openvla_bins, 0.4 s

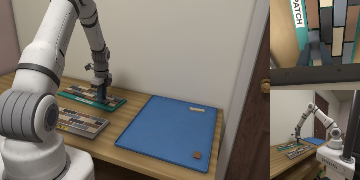R -162 42 1117, -3 91 42, 48 -36 80, 21. Base. Camera 549, 4 -91 -42

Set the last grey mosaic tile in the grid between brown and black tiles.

128 132 130 128 128 128 0 128 128 128
